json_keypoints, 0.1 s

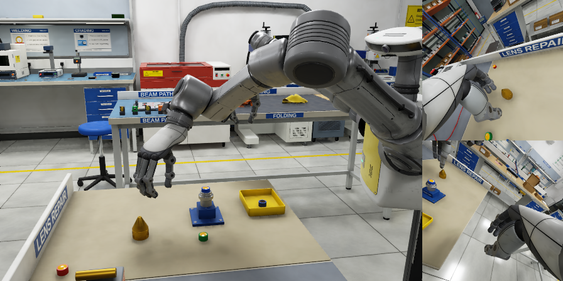R 510 -82 1012, 0 0 -100, 97 25 0, 30, tips 15 28 134, 25 74 135, 7 74 135, -11 75 131. L 669 335 938, -1 0 -100, -50 -87 0, 46, tips 13 -19 134, 25 -82 136, 7 -82 135, -11 -83 132. Camera 395 1100 1282, 18 -94 -28, -98 -18 0
{"right": {"points": [509.5, -81.9, 1132.3, 485.7, -87.9, 1012.2, 533.8, -75.6, 1012.3], "thumb": [14.8, 27.9, 134.2], "index": [25.3, 73.8, 135.1], "middle": [6.8, 73.8, 135.0], "ring": [-11.2, 74.6, 131.4]}, "left": {"points": [670.0, 335.2, 1058.2, 652.2, 306.6, 938.3, 685.1, 364.3, 938.1], "thumb": [13.4, -19.5, 134.3], "index": [24.6, -82.0, 135.6], "middle": [6.7, -82.1, 135.5], "ring": [-11.2, -82.6, 131.7]}}

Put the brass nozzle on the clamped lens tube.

{"right": {"points": [510.0, -81.3, 1131.9, 485.9, -87.4, 1011.9, 534.2, -75.2, 1011.9], "thumb": [15.2, 27.9, 134.2], "ring": [-11.1, 74.6, 131.4]}, "left": {"points": [697.3, 363.0, 1042.0, 674.0, 339.2, 922.0, 720.0, 387.2, 921.9], "thumb": [13.1, -19.3, 134.2]}}
